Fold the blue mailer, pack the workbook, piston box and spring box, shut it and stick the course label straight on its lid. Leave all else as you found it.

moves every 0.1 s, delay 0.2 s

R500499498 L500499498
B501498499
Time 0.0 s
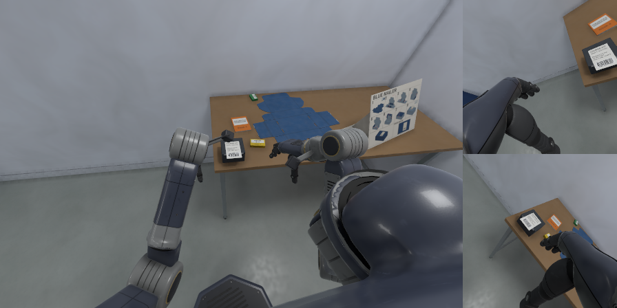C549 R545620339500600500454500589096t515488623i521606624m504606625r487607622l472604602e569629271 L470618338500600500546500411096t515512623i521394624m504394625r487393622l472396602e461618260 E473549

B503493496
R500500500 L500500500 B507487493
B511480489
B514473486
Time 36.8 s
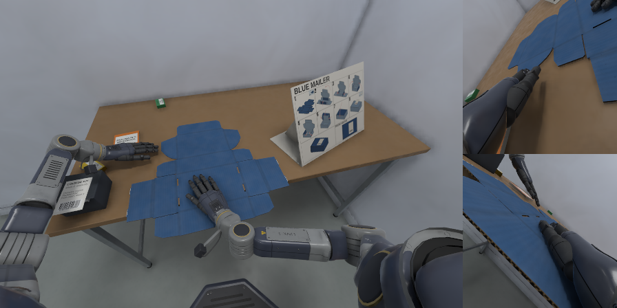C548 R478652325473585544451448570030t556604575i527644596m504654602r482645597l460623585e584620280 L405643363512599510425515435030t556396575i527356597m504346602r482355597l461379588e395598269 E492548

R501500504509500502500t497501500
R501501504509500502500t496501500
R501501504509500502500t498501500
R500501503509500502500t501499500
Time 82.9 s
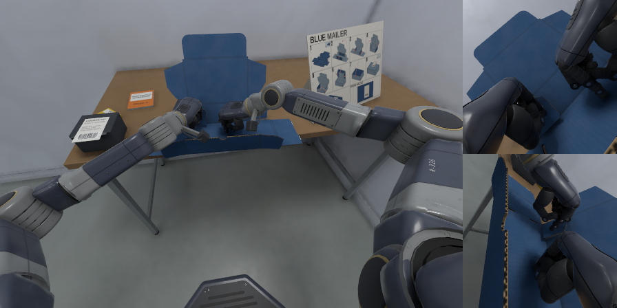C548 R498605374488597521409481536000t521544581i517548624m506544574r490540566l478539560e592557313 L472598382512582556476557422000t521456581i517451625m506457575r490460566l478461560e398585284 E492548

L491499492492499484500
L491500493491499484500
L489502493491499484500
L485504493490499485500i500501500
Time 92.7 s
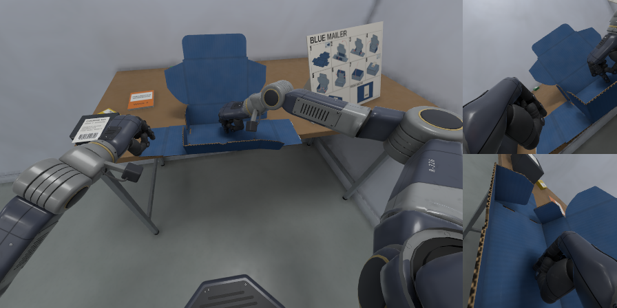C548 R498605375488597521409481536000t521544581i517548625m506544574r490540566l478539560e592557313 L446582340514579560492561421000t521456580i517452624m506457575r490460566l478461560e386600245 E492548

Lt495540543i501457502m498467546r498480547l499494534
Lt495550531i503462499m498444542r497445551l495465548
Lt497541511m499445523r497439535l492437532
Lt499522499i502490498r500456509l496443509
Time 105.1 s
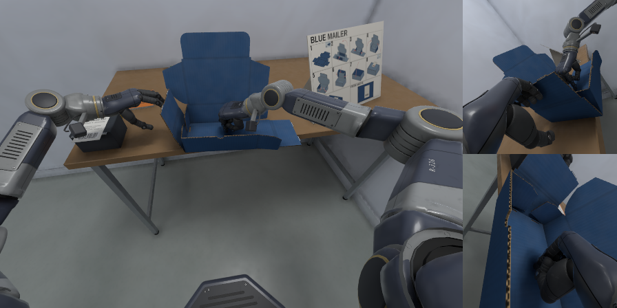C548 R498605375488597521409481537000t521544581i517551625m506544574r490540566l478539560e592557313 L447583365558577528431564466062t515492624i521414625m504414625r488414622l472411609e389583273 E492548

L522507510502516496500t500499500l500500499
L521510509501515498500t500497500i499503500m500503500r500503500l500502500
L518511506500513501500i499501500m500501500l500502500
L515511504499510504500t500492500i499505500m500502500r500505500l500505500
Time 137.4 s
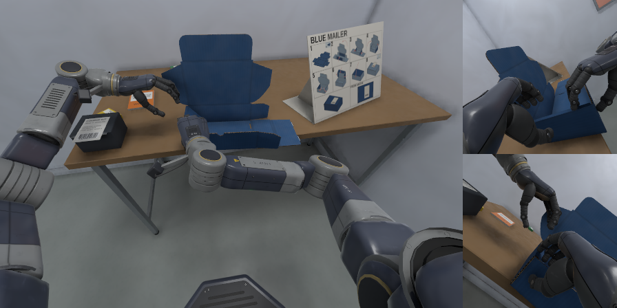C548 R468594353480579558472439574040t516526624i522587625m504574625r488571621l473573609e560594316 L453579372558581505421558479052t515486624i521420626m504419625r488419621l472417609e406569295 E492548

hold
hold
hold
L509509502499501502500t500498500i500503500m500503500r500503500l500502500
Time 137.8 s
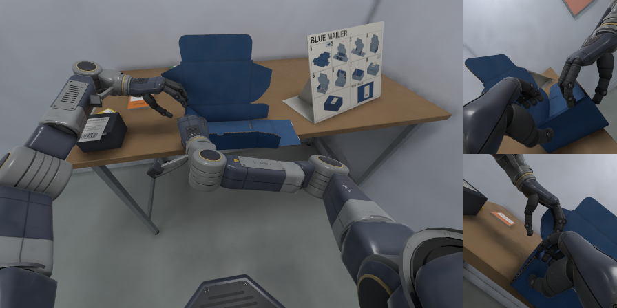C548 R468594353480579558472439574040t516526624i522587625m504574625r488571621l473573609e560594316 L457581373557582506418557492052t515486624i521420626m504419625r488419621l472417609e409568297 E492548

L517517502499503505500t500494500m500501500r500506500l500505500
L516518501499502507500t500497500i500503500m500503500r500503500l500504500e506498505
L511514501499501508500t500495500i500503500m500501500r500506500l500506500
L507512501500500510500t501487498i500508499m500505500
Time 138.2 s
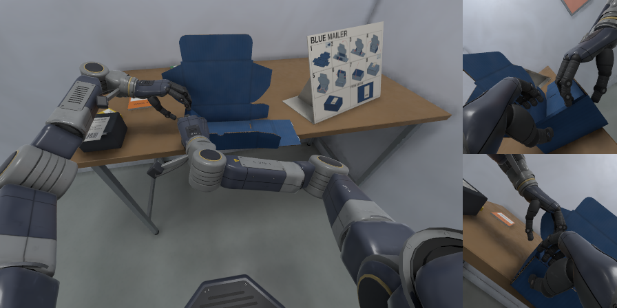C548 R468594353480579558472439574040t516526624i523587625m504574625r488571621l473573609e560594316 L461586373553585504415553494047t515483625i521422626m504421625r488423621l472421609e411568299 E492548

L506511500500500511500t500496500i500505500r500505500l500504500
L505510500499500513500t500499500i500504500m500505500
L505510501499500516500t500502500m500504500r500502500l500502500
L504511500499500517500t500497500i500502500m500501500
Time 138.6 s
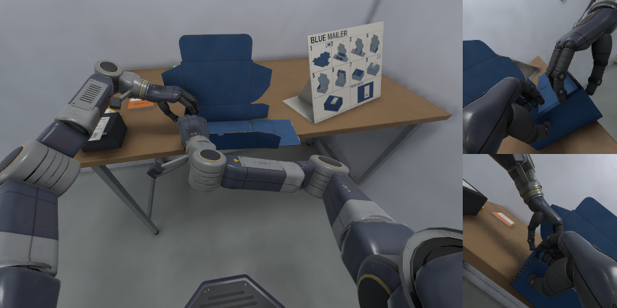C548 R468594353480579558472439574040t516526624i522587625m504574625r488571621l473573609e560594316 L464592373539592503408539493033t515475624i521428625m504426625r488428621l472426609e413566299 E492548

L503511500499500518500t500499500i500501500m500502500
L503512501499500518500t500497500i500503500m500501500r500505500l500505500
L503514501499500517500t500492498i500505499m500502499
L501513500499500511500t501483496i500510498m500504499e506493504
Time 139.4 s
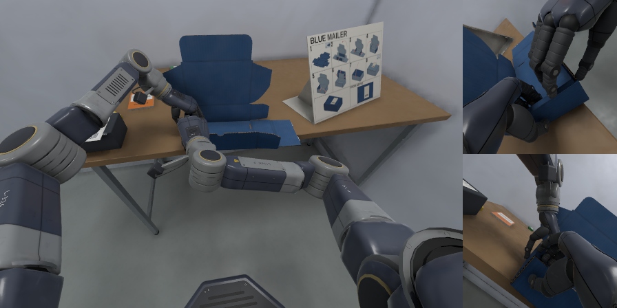C548 R468594353480579558472439574040t516526624i522588625m504574625r488571621l473573609e560594316 L464601373500600500400500493019t515468622i521434624m504433624r488433621l472432609e418559303 E492548

L499507500
Lr500504499
L498507500
L497507500
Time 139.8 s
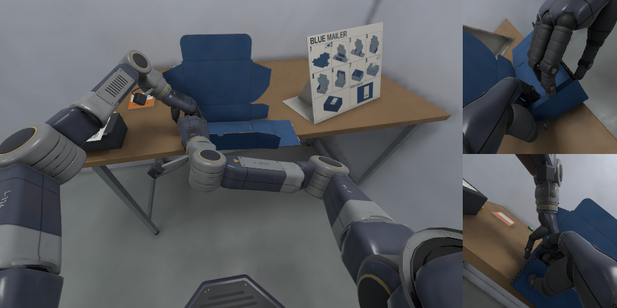C548 R468594353480579558472439574040t516526624i523588625m504574625r488571621l473573609e560594316 L464601373500600501400500493018t515467622i521435624m504434624r488435621l472434609e417560303 E492548

R502513504
L497508500
L496508500
hold
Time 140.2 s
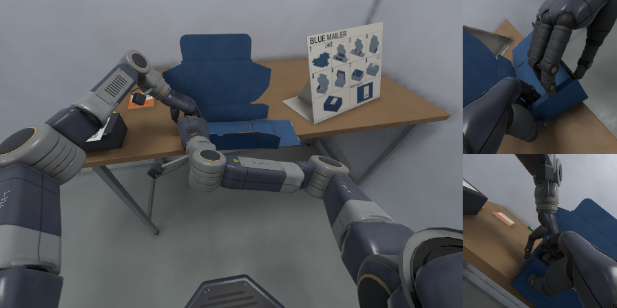C548 R468594353480579558472439574041t516526624i523588625m504574625r488571621l473573609e560594316 L463601373500600501400501493017t515467622i521435624m504434624r487435621l472434609e417560302 E492548

hold
hold
Lt503480492r501504499
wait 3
R502510504 L497505500
R502507504 L497503500
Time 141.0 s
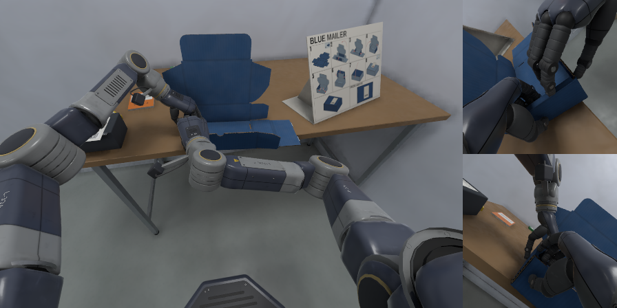C548 R468594353480579558472439574041t516526624i523588625m504574625r488571621l473573609e560594316 L463601373501600501400501493016t515466622i521435624m504434624r488435621l472434609e417560302 E492548

R502505504
R502503503t500502499i498485500 Lt503478492i499517495m500508497l500502500
Ri498487500
hold
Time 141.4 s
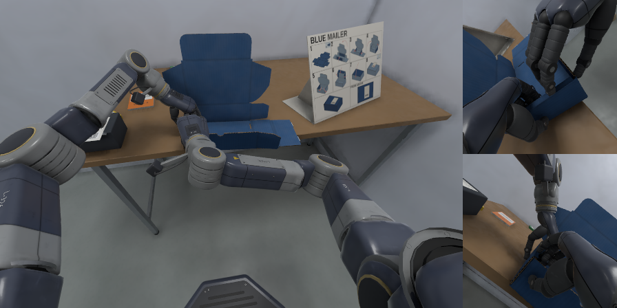C548 R468593353481580557471440575040t516525624i523585625m504574625r488571621l473573609e559593316 L463601373501600500400501493015t516465622i521436624m504435624r488435621l472435609e417560302 E492548

Lr500505498l501501500
hold
hold
Rt499502500
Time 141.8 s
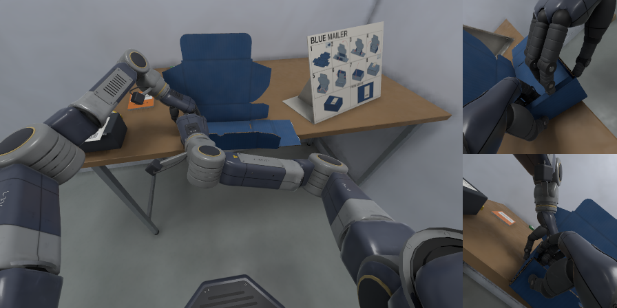C548 R468593353481580556471441575039t516526623i523585625m504574625r488571621l473573609e559593316 L463601373500600500400500493013t515465622i521437624m504436623r488437621l473437609e417560302 E492548

hold
hold
L499500500
L499498500
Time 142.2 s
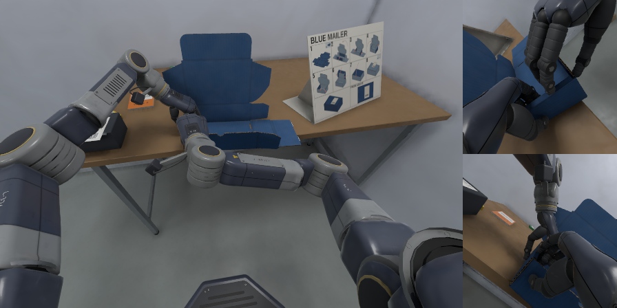C548 R468593353481580556471441575039t516526624i523585625m504574625r488571621l473573609e559593316 L463601373500600500400500493013t515464622i521437624m504436623r488437621l473437609e417560302 E492548

R503506502 L499498500i499516495m501508498r500503499l500502500
hold
hold
Lt502478491i500517494m500508497r500503499l500502500
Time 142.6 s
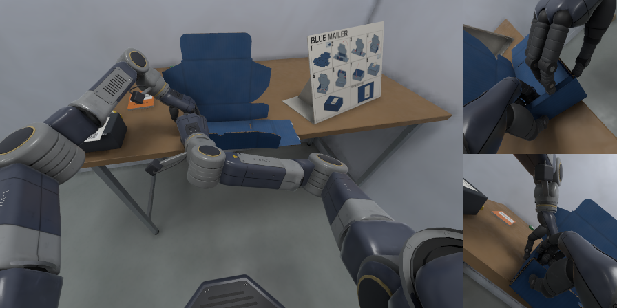C548 R468593352481580556471441575039t516526624i523585625m504574625r488571621l473573609e559593316 L463601372500600500400500493012t515464622i521438625m504437624r488437620l473439609e417559302 E492548

hold
hold
Rt500501500
hold
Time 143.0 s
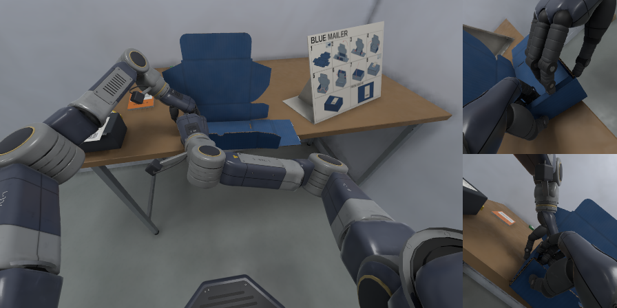C548 R468593352481580556471441575039t516526624i523585625m504574625r488571621l473573609e559593316 L463601373500600500400500493010t516464622i522439625m504438624r488438620l473440609e417559301 E492548

hold
hold
hold
Lt502478492m500508497l500501500
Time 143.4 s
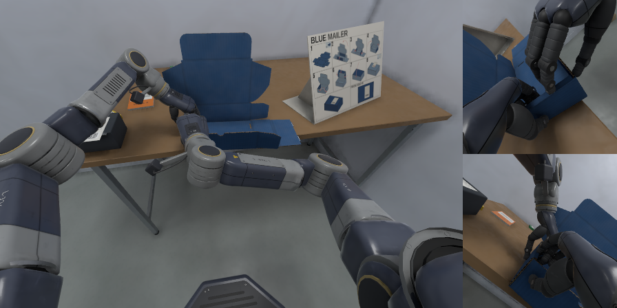C548 R468593352481580556471441575039t516526624i523585625m504574625r488571621l473573609e559593316 L463601373500600500400500493009t516463622i522439625m504439624r488438620l473440609e417559301 E492548

R502505502 L500498499
R502504502 L500497499
R502503501 L501496500i498515495m501508497r500500501l500502500
R502503501 Lt503480492
hold
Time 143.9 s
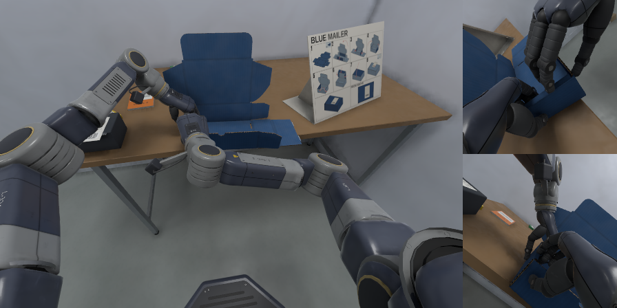C548 R468593353482581556471441576039t516526624i522583626m504574625r488571621l473573609e559592316 L462601372500600500400500493004t515460622i522441624m504441623r488440620l473440609e417559301 E492548

L500497499t503479491i499516494m500508497r500502500l500502499
hold
Lt503478490i499517493m500509496
hold
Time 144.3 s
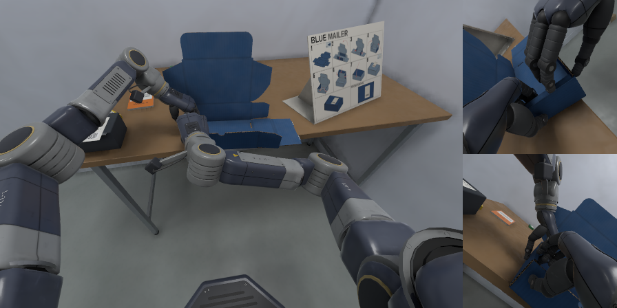C548 R468592353482581556471441576038t516526624i522583626m504574625r488571621l473573609e559592316 L462600372500600500400500493004t515461623i520442625m504442624r488440621l472442609e417559301 E492548

Lt503477490r500502500
hold
R502506500 L500499499
R502510500 L500501499
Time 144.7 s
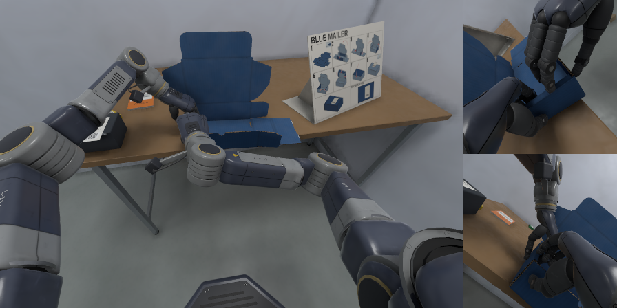C548 R468592353482581556471441576038t515526624i522583626m504574625r488571621l473573609e559592316 L462600372500600500400500493004t515461623i519442625m504442624r488441621l472442609e417559301 E492548

R501514500 L500503499r500503499l501500500
R501517500i499487500 L501504499
R501518501i499486500 L501506499
L500508499
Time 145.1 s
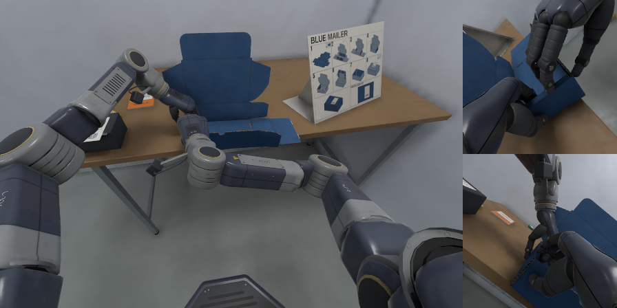C548 R468594353481580557472440575040t516527624i522588625m504574625r488571621l473573609e560594315 L462601373500600500400500493004t514461623i519442625m504442624r487442621l473442609e417560302 E492548

L500509499
R501515503
R500501501500500500500 L500501501500500500500
hold
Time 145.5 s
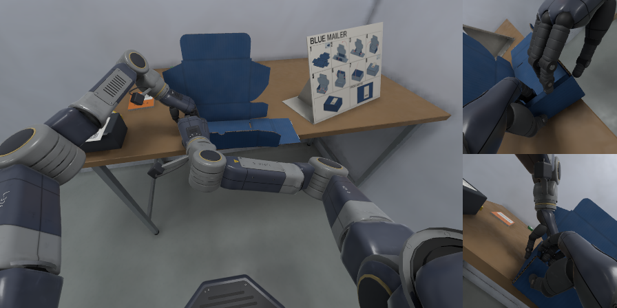C548 R468594353480579559473438574040t516527624i521589625m504574625r488571621l473573609e560595315 L462601374501600501400501493004t514461623i519442625m504442624r487442621l473442609e417560302 E492548

hold
Ri500487499
hold
R501506500497500498500 L500503500
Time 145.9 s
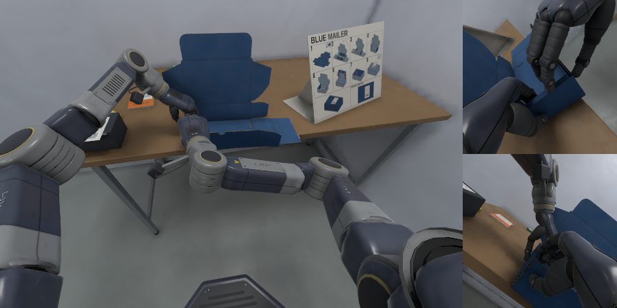C548 R468593353480578559473437573038t516527624i521585626m504574625r488571621l473573609e560595314 L462601373501600501400501493004t515461623i519442625m504442624r487442621l473442609e417560301 E492548

R501512500495500497500 L500507499499499501500
R501518501494501496500 L499510499
R501518501494501496500 L499511499
hold
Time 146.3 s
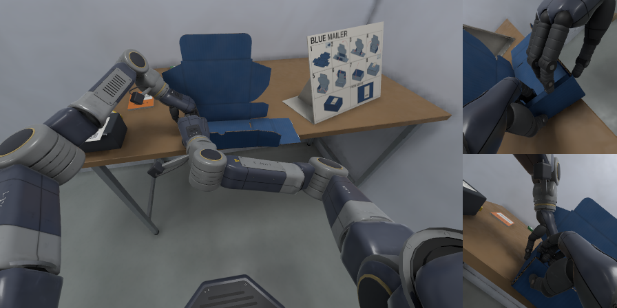C548 R468594353481579558472439574041t516527624i522590625m504574625r488571621l473573609e560595315 L462601374500600501400500493004t514461623i519442625m504442624r487442621l473442609e417560302 E492548

Ri499481500
hold
hold
R500501501500500500500 L500501501500500500500
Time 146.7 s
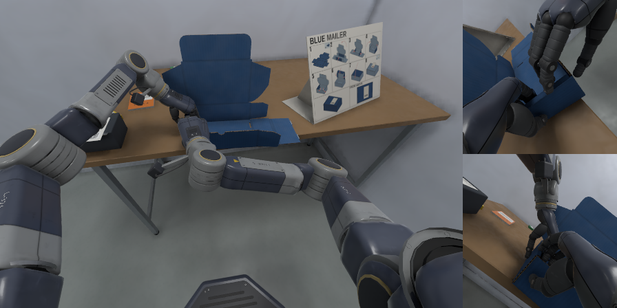C548 R468595353481579558472439574041t516527624i522591625m504574625r488571621l473573609e560595315 L462601374501600501400501493003t514461623i519443625m504442624r487442621l473442609e417560303 E492548

hold
Lt504477490i501516494l499500500
hold
hold
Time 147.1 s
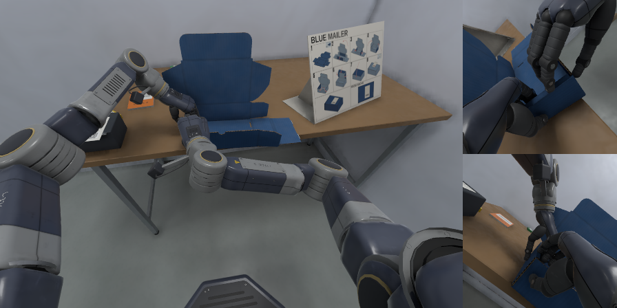C548 R468593353480578559473437573038t516527624i521585625m504574625r488571621l473573609e560595314 L463601373501600501400501493004t515461623i520442625m504442624r487442621l473442609e417560301 E492548

hold
R501512500496501497500 L499507499499500501500
R501518501494501496500 L499511498
R501519502494501496500 L499511498
L499511499498500501500
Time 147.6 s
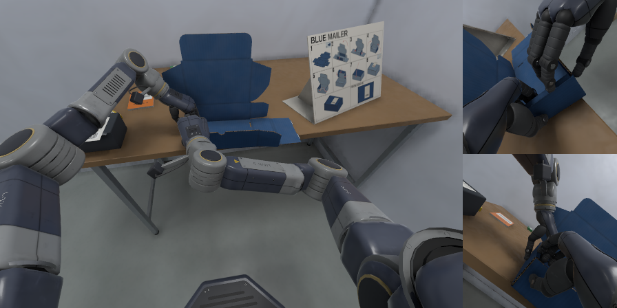C548 R468594353481579558472439574040t516527624i521588625m504574625r488571621l473573609e559596315 L462601373500600501400501493004t515461623i521442625m504442624r487442621l472442609e417560302 E492548

hold
hold
hold
R501516503494501497500
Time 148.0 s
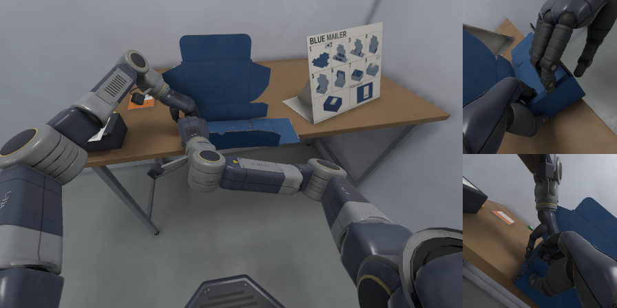C548 R468595353481579558472439574041t516527624i521591625m504574625r488571621l473573609e559596315 L462601374500600501400500493004t515461623i521443625m504442624r487442621l472442609e418560303 E492548

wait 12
Lt504478491r501503499l501501500
hold
hold
hold
hold
hold
R500510504
R500505504t500498500i499481501r500501500l499501500 L498509498
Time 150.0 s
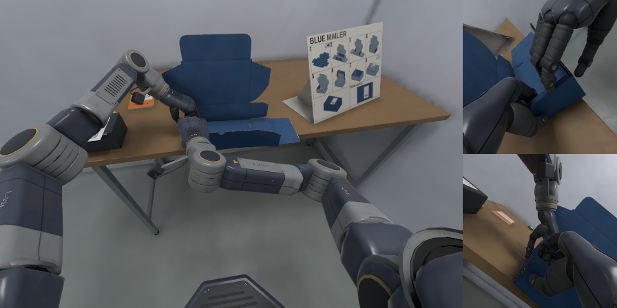C548 R468595353481579558472439574041t516527624i521591625m504574625r488571621l473573609e559596315 L462601374500600501400500493004t515461623i521443625m504442624r488442621l473442609e418560303 E492548

R500501503t500494500i499484500m500501500r500503500l499504500 L498508498
R501496502t499491500i500488500m500502500r500505500l500506500e497491505 L499507498
R502486502t499492501i500489500r500505500l500505500e497486507
R505475503497500499500t500491501i500495500m500506500r500507500l500507500e499483508
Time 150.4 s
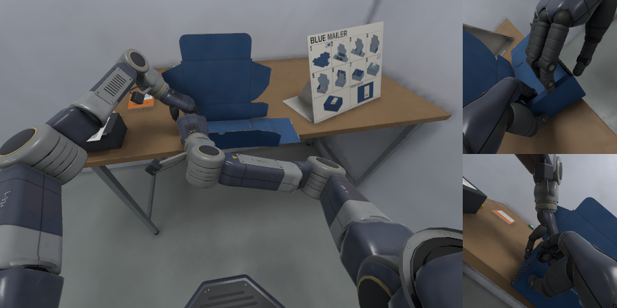C548 R468592353483582555471442576044t515521624i522582625m504576625r488575621l473577609e558593315 L463601373500600500400500493004t515461623i521443625m504442624r488442621l473442609e418560302 E492548

R518472506494496500500t500485500i499509500m500513500r500514500l500511500
R532476511490492500500t500479500i500520500m500519500r500519500l500516497 L497507497
R540480516488490501500t500475498i500521500m500523500r500525500l500517494 L488507494499499501500
R541483516488489502500i500515500m500518500 L477507491499498501500
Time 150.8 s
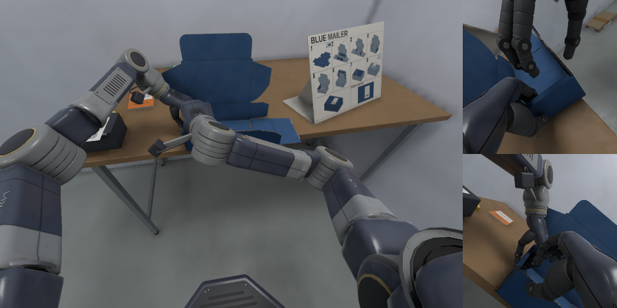C548 R478581357480587544465451580075t515502625i521592626m504592625r488592622l473592608e564588317 L462601373500600500400500493004t515461623i521443625m504442624r488442621l473442609e417560301 E492548

R537489514488489503500m500511500e536498489 L472507489499497500500
R531495512487490504500i500505499r500503500l499506497 L471507489500497500500
R525500511487491506500l499506497 L471507490500498501500e481503488
R520503509488491508500i500503499l499506497 L471507490499498501500e483501488
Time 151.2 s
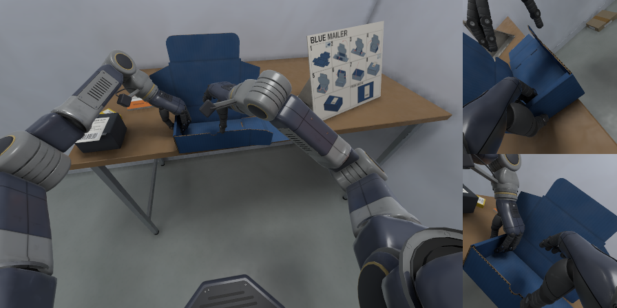C548 R492577362471592525455463581096t515489623i521603625m504606626r488606622l473598605e580587313 L452601369501600501401501489004t516461623i521442625m504442624r488443621l473442609e408562297 E492548

R518506508488491508500 L471507489499498501500e484503489
R517507508488492508500 L471507489499498501500e485505488
R516508508488492508500 L471507489499498501500e486505488
R515508507488492508500 L471507489499498501500e487505488
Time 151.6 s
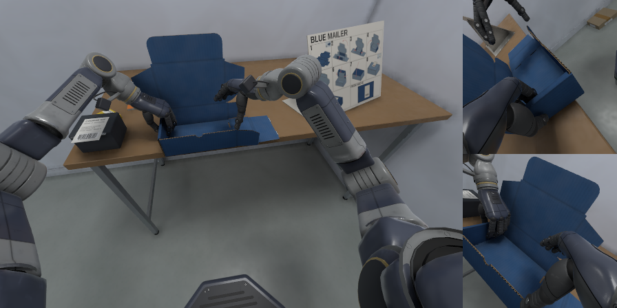C548 R500579365458591503448473581096t515488623i521606624m504606626r488607622l472604603e584591309 L441601365500600501401500486004t516461623i521442625m504442623r488443621l473442609e400562291 E492548

R509505504493495505500 L471507489499498500500e487503487
L473507490499498500500t502484494i499513495m500506498
L482507493t501494498i500504498m500502499r500501500
L492507496t500501500i500499500m500499500r500499500l500499500
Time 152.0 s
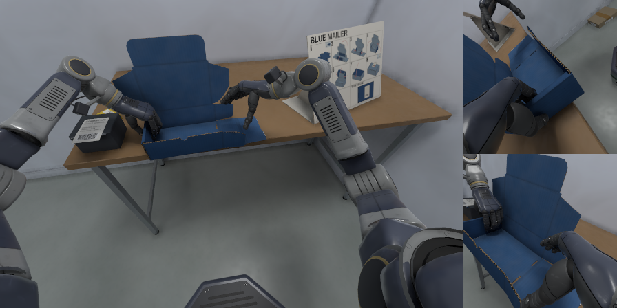C548 R504582367451587490443477579096t515488623i521606624m504606626r488607622l472604602e585593307 L429601361501600500401501483004t516461623i521442625m504442624r488443621l473442609e395562286 E492548

Lt500502500i500498500m500498500r500498500l500497500
Lt500503500i500497500m500497500r500496500l500496500
Lt500504500i500496500m500496500r500495500l500495500
Lt499509501i500492500m500492501r500492501l500492500
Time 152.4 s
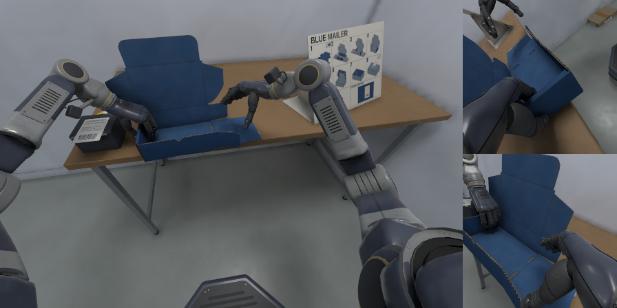C548 R504582367451587490443477579096t515488623i521606624m504606626r488607622l472604602e585593307 L428603361500600500401500483009t516463623i522439626m504440624r488441621l473440609e394563285 E492548

Lt499509501i499494500m500493501l500492500
Li499497500m500497501
Lm500499501r500498500
hold
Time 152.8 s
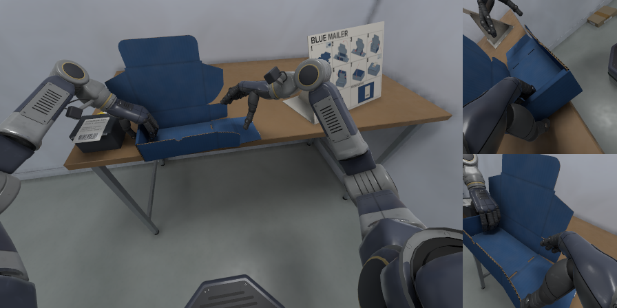C548 R504582366451587490443477579096t515488623i521606624m504606626r488607622l472604602e585593307 L428603360500600499401500483025t515472624i521432626m504433625r488433622l473431609e394563285 E492548

Lt500501500
L501496499
L501478498
L502460497
L505455497501498500500
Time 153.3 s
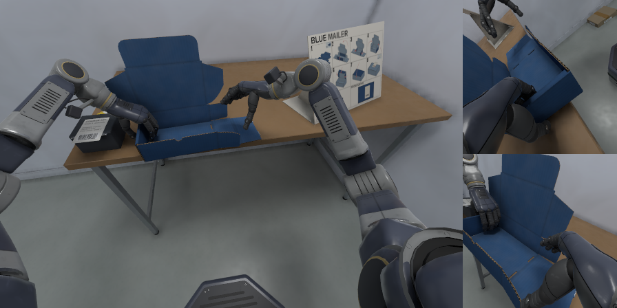C548 R504582366451587490443477579096t515488623i521606624m504606626r488607622l472604602e585593307 L428596360500600500401500483026t515474624i521432626m504432626r488432621l473431609e395561285 E492548

L508461497502495500500e499480498
L509475498503491499500
L509487498505486497500
L510493498506484496500
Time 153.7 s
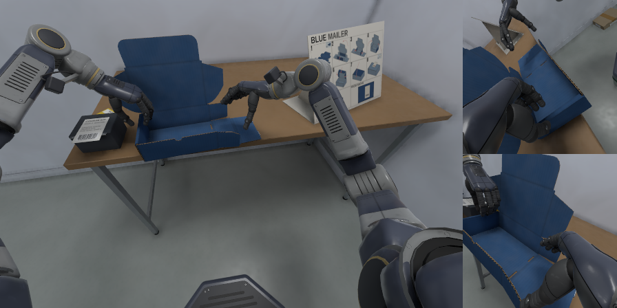C548 R504581366451587490443477579096t515488623i521606624m504606626r488607622l472604602e585593307 L431582360501600503404502473026t515474624i521432626m504432626r488432621l473431609e393553283 E492548

L511495497507484497500
L512495497507484497500e486502481
L513494498506484497500
L513494498506484497500
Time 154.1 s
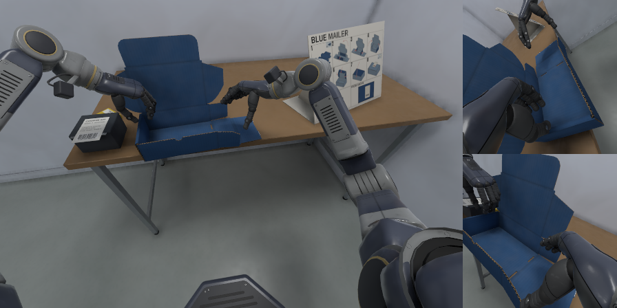C548 R504581366451587490443477579096t515488623i521606624m504606626r488607622l472604602e585593307 L436579360503599514414510450026t515474624i521432626m504432626r488432621l473431609e386555274 E492548

L512495498506486497500
L507497498504491498500
hold
hold
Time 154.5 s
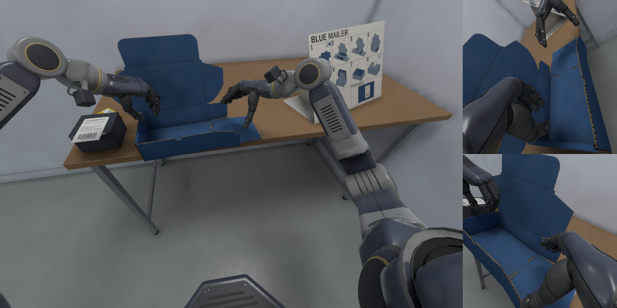C548 R504581367451587490443477579096t515488623i521606624m504606626r488607622l472604602e585593307 L440578360503598521424516437026t515474624i521432626m504432626r488432621l473431609e383554269 E492548

hold
L501499499
L501498498
L501498498
L501499498
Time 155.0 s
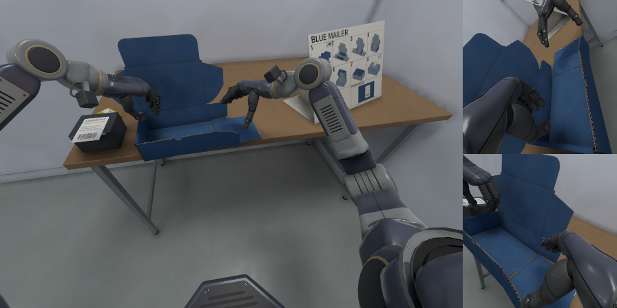C548 R504581367451587490443477579096t515488623i521606624m504606626r488607622l472604602e585593307 L440577359504598521424516437026t515474624i521432626m504432626r488432621l473431609e383554269 E492548

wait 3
Lt501500500i500499500
Lt518492500i501486501m500494502r499498501
Lt541475491i503463497m500478504r498483503l498494500
Lt549456476i504441484m500446498r497464501l494484499
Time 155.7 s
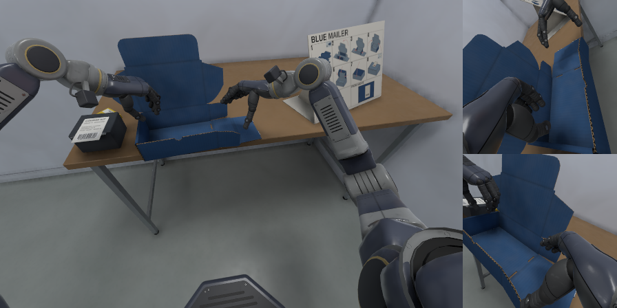C548 R504581367451587490443477579096t515488623i521606624m504606626r488607622l472604602e585593307 L441577359504598521424516437026t516473624i521432626m504432626r488432621l473431609e383554269 E492548

Lt533443461i505441472m500432484r496440486l490465490
Lt505445456i503466480m501441474r497444477l490456480
Lt487463471i501486488l493465479
Lt492486488
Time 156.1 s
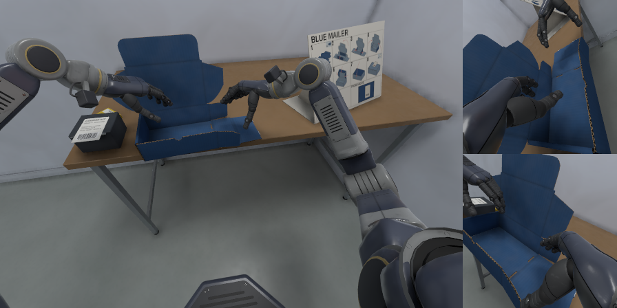C548 R504581367451587490443477579096t515488623i521606624m504606626r488607622l472604602e585593307 L441577359504598521424516437040t572423595i526367607m504369621r484383618l465405605e383554269 E492548

Lt497501502i497507507m500507505r500499499
Lt496514510i491539524m499548521r501524514l501509507
Lt487528513i491571526m500592503r504575512l506543518
Lt476540507i495577514m502592465r506595475l514576498
